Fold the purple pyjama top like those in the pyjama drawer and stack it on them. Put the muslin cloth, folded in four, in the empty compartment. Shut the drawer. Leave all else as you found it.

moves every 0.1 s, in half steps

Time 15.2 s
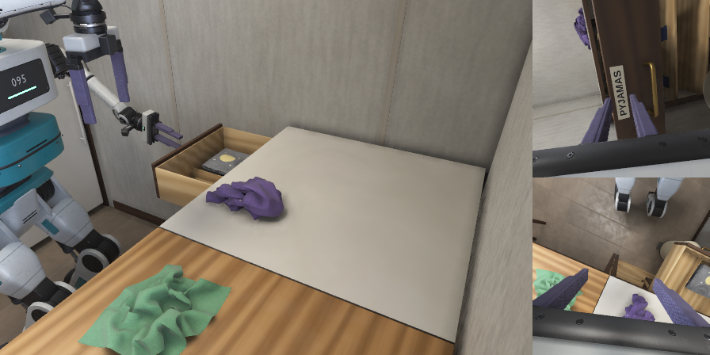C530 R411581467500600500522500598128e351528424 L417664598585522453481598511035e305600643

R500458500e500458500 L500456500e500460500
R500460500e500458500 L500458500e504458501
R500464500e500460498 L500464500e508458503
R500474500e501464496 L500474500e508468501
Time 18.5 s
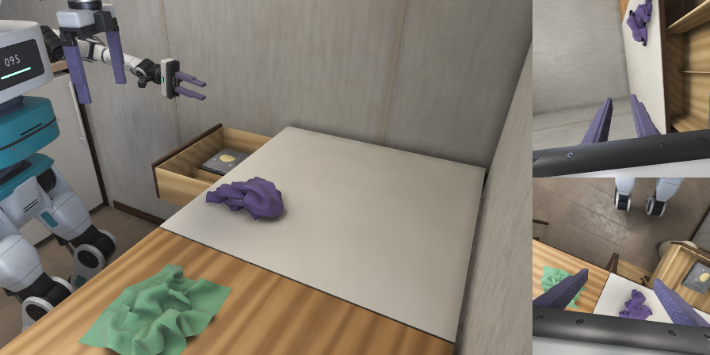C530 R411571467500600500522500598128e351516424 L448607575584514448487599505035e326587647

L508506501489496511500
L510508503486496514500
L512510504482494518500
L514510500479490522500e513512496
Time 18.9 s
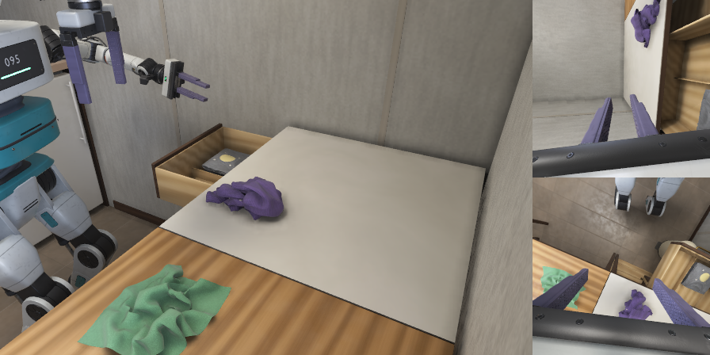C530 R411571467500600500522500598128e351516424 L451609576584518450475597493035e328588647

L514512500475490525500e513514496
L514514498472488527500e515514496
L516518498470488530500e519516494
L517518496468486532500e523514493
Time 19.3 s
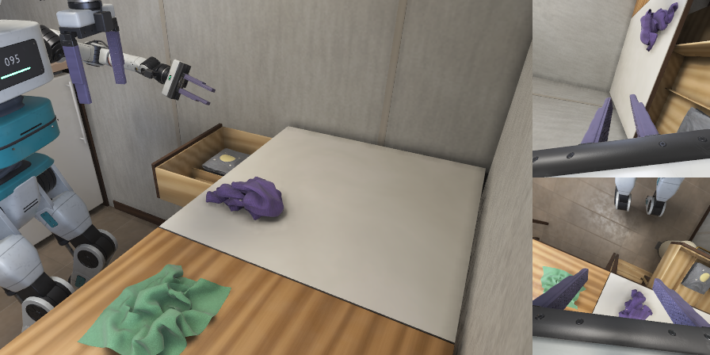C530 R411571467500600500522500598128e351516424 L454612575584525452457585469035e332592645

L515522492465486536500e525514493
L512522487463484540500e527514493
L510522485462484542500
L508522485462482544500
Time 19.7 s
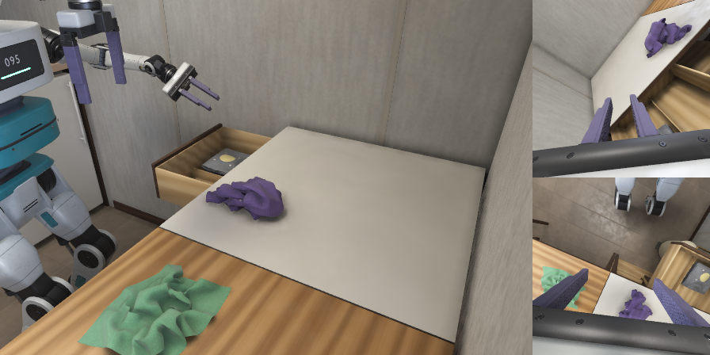C530 R411571467500600500522500598128e351516424 L457617573580537454441557443035e338594644

L506522483462480546500
L503522478462480548500e537504491
L499520478464478548500e539496491
L495516479465476550500e539496491
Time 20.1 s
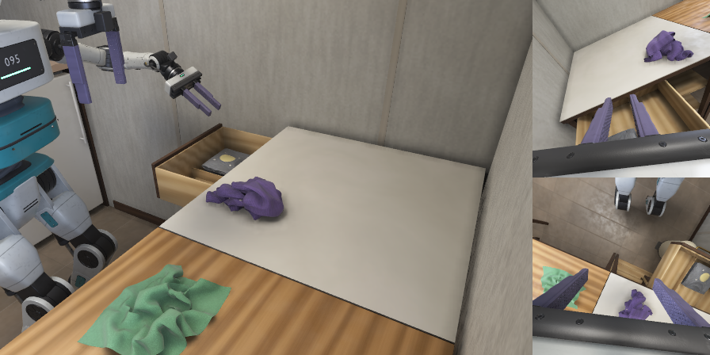C530 R411571467500600500522500598128e351516424 L457621568572552454439515422035e346596642

L489514478467474550500e540496489
L484512480469472551500e540494489
L482510482473472551500e540490489
L480508485477470552500e542486489
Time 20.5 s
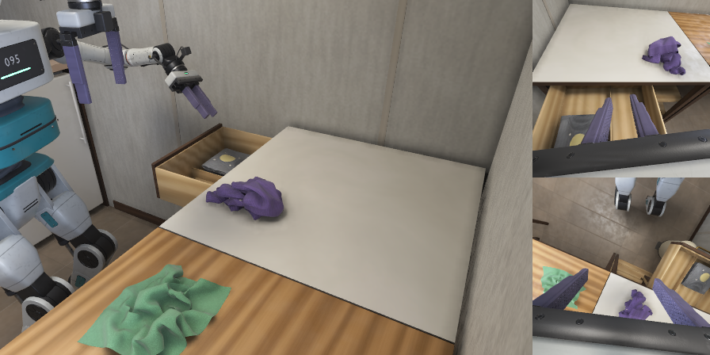C530 R411571467500600500522500598128e351516424 L454624564559567454459476412035e354595639

L475504489479468550500e540482489
L472504494484466548500e536480490
L469502502490464547500e533476492
L466502510494462548500e531476492
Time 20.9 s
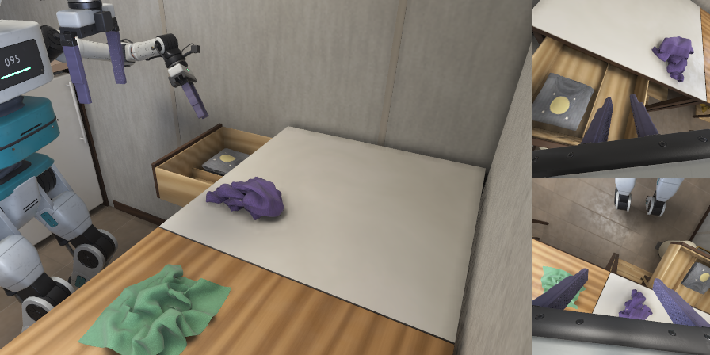C530 R411571467500600500522500598128e351516424 L447625563543581461495458409035e362590637

L466500516496462544500e529472492
L465496522501460540500e525474493
L466494528503460539500e523470495
L466492530506460535500e521470495
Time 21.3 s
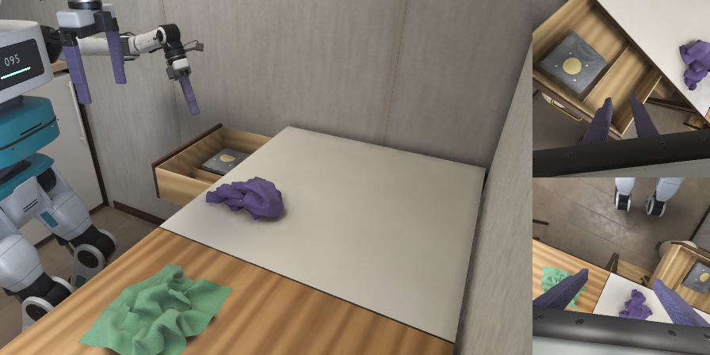C530 R411571467500600500522500598128e351516424 L440624568527592471535463414035e368584636

L465488534508460531500e519470494
L467486534510460530500e517474494
L469484534511462526500e515476494
L470484532511464522500e510476497
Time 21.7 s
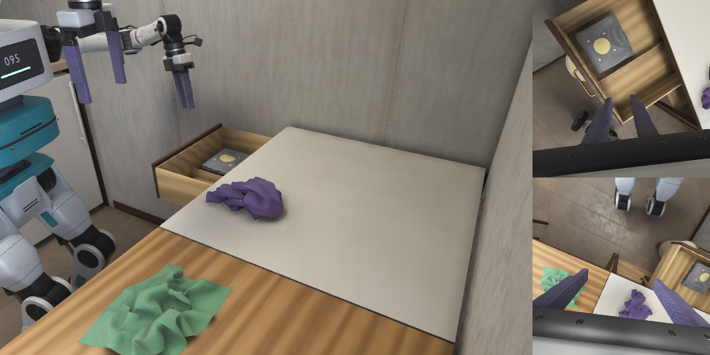C530 R411571467500600500522500598128e351516424 L433621576514598485565479427035e371578635

L471482535512466518500e508478497
L476482531510470515500e504478501
L478484527510474513500e504480501
L481484524510478513500e509484495
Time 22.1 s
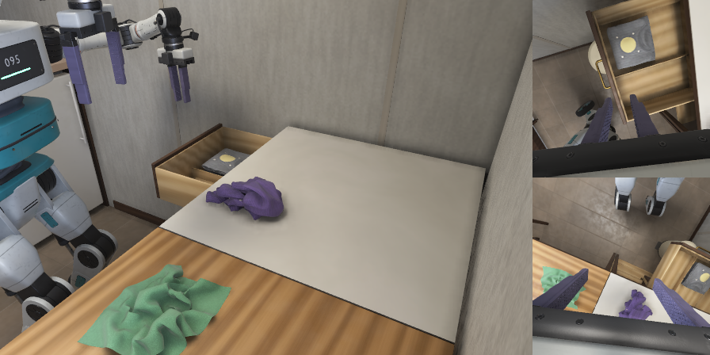C530 R411571467500600500522500598128e351516424 L427617582505600495581493442035e372573635

L483484520509480511500e504488499
L486488516507484507500e500488502
L490492515505488505500
L495494507504494502500
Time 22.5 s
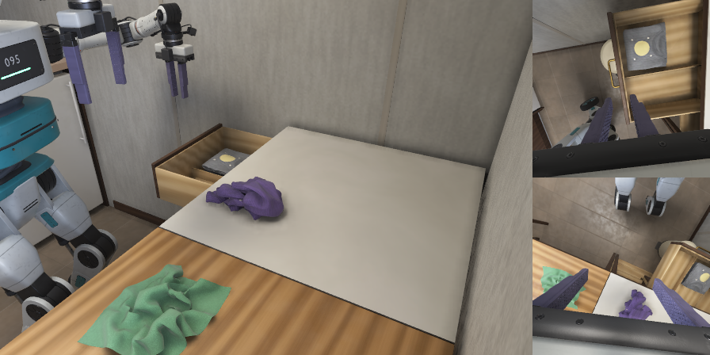C530 R411571467500600500522500598128e351516424 L425614586500600500587499451035e373571635

L498498504502498502500
hold
hold
hold
B502500499
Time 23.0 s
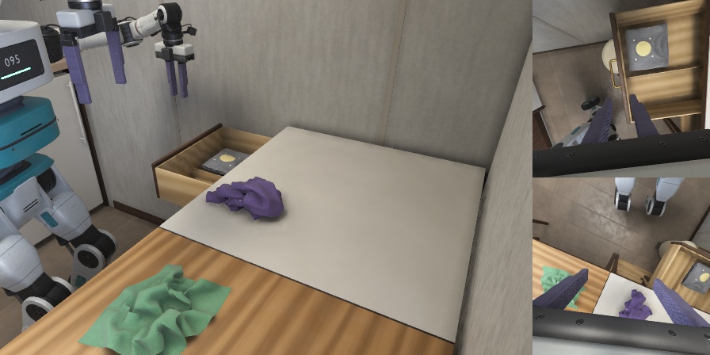C530 R411571467500600500522500598128e351516424 L425614586500600500587500451035e373571635

B510500497
B521500494
L502502498 B533500490
B543499487
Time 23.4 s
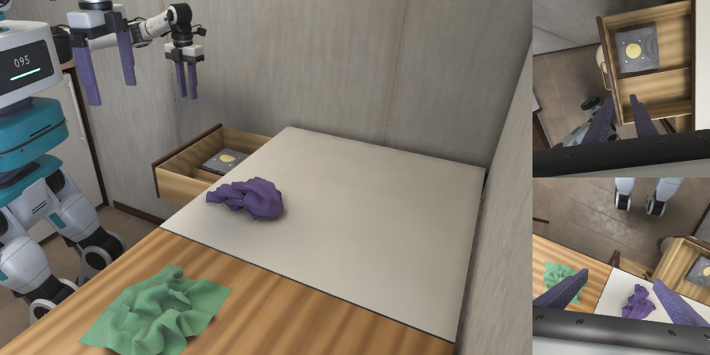C530 R420571462500600500524500597128e357516421 L436614581500600500586500449035e383571632

B552499485
B559499483
B563499481
B565499480
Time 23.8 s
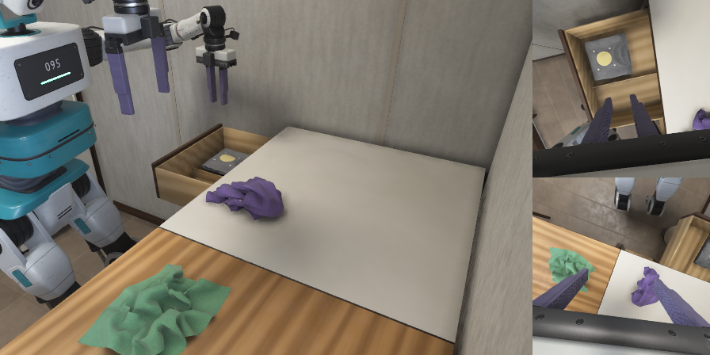C530 R442571449500600500530500596128e376516412 L465614567500600500583500445035e413571621

L500500498 B565499480
B562499481
B558499482
B552499484
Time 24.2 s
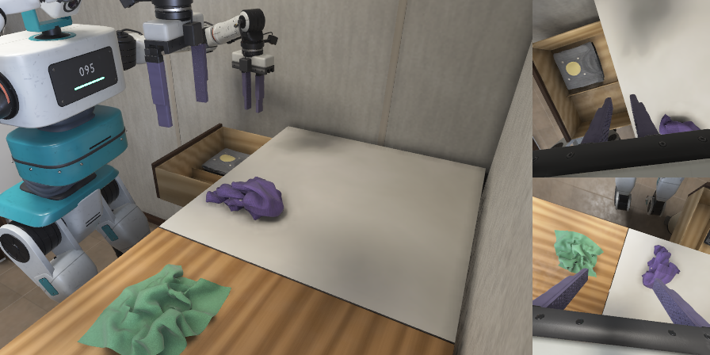C530 R464571435500600500535500594128e396516401 L494614551500600500580500440035e446571608

B543499487
B533500490
L498498504 B522500493
B511500497
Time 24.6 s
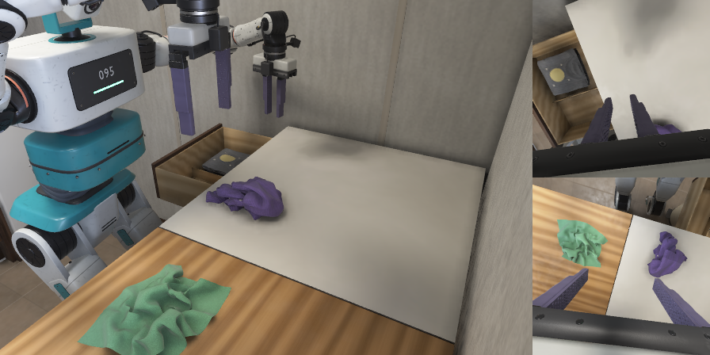C530 R475571427500600500538500593128e408516395 L507614542499600500578501438035e463571599

hold
hold
hold
hold
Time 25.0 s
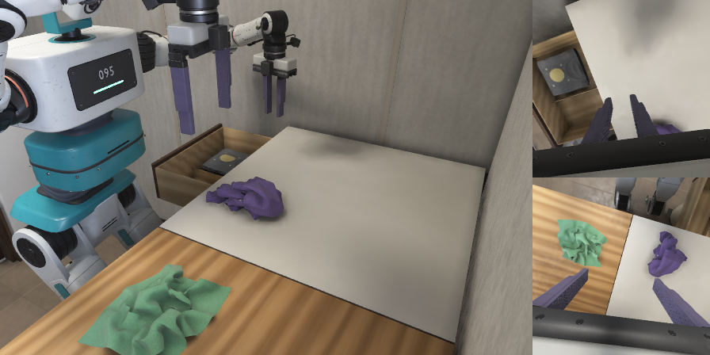C530 R475571427500600500537500593128e408516395 L507614543500600500578500438035e464571599

hold
hold
R502506512502512500496
R507516525502526498488
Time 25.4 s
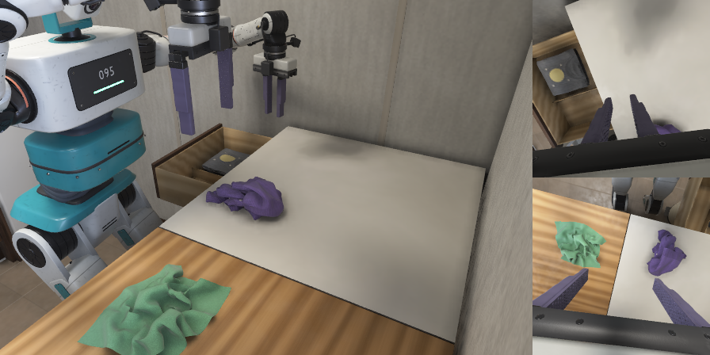C530 R475572429500600501543499590128e408516395 L507614543500600500578500438035e464571599

R513526540502540498500
R516532548504550499479
R517538553506556499500
R517542555506558497492e513494528
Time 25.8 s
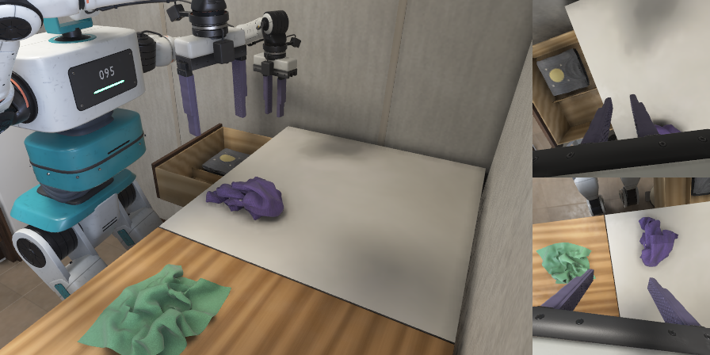C530 R479579440502600504574496567099e412516399 L507614543500600500578500438035e464571599

R517544555506558497500e510492530
R517544555506556497492e514496530
R519546553506556497500e516498532
R519548553506556497492
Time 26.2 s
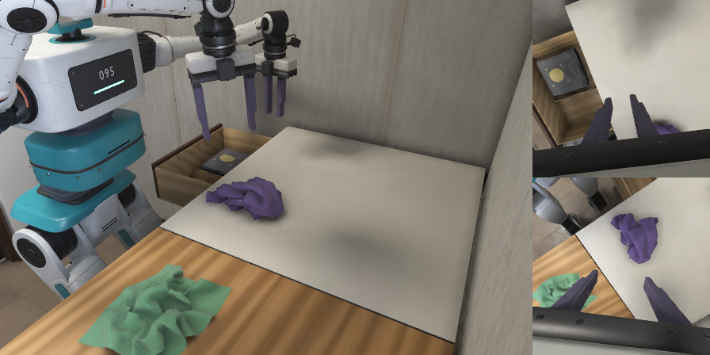C530 R483589451506600506595492530083e415515406 L507614543500600500578500438035e464571599

R519550553506556497500
R519552553504558497492
R519552553504558499500
R519554553506556497492
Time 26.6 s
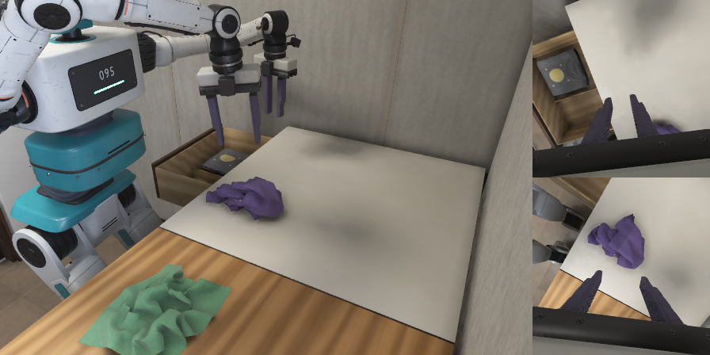C530 R487601463510599506599491487067e420516416 L507614543500600500578500438035e464571599

R522556551508556497500e519506553
R520556551508554497492e524516547
R521558553508554499500e532536530
R521564553510554499493e540550519
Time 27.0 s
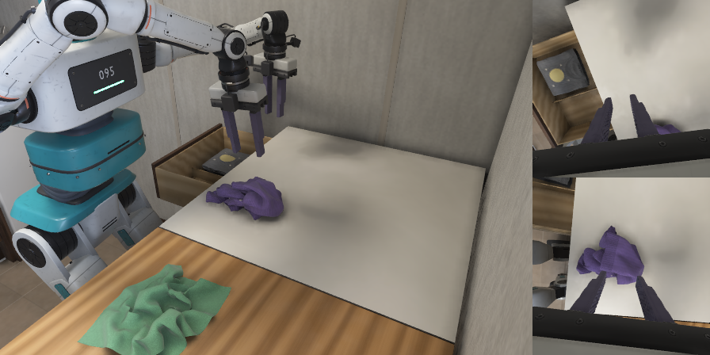C530 R491614474513599506585492448052e425520426 L507614543500600500578500438035e464571599

R521568553510552499500e540556517
R520564551510548499500e537560513
R512540532506530499500e527554491
R505512511e518546470
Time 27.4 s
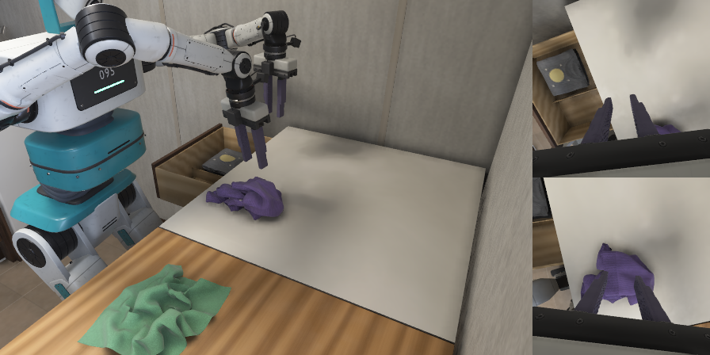C530 R494625483516598508567495426052e433533428 L507614543500600500578500438035e464571599

R502498498502502498500e517546462
Re515550462
Re516554470
Re513558474
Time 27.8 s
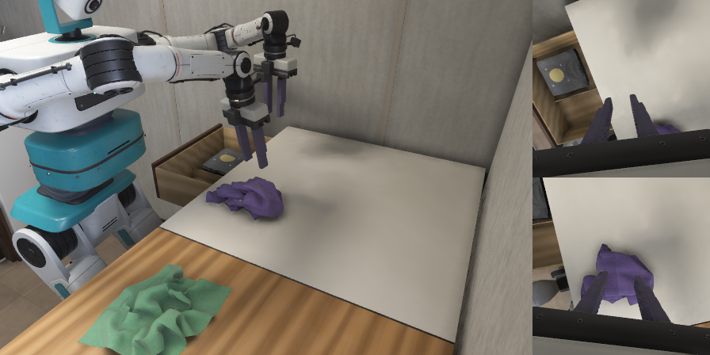C530 R494624483516598509567496426052e437544420 L507614543500600500578500438035e464571599

R500500500500500500492e513562479
R506520513502514500500e514560502
R516552536506536499488
R518562545508542499500
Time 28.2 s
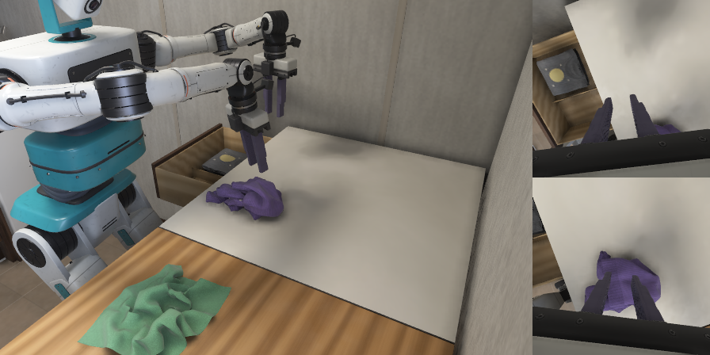C530 R497631488517598509554498416040e440556421 L507614543500600500578500438035e464571599

R516552536506534499500
R509530521504520499500
R503512508502508498500
R500502500500502500500
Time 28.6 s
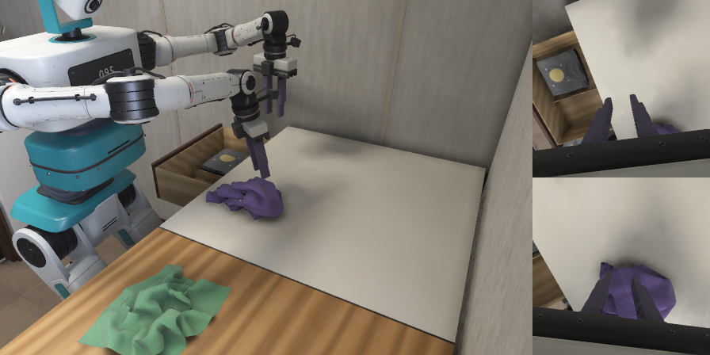C530 R498637492519598509542500409040e441560426 L507614543500600500578500438035e464571599

R500500500
hold
hold
R500502500
R500508500
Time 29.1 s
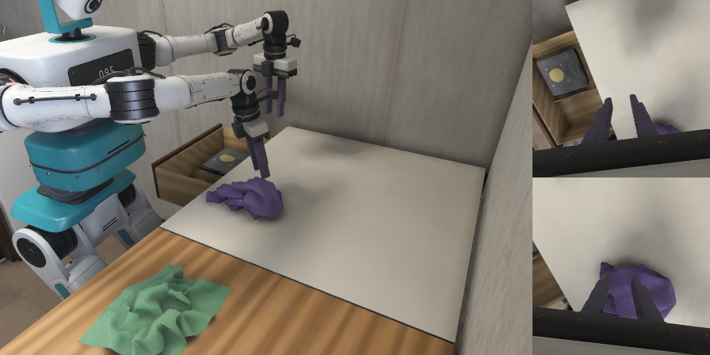C530 R498637492519598509542500409040e441560426 L507614543500600500578500438035e464571599

R500518500
R500524500
R500526500
R500526500
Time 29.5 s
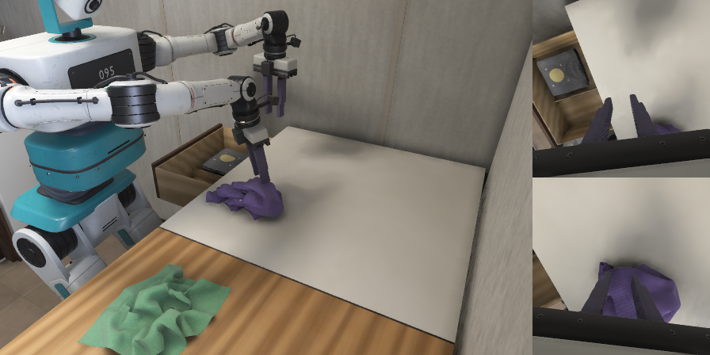C530 R498642492519598509542500409040e441563427 L507614543500600500578500438035e464571599

R500528500
R500528500
R500524500
R500518500
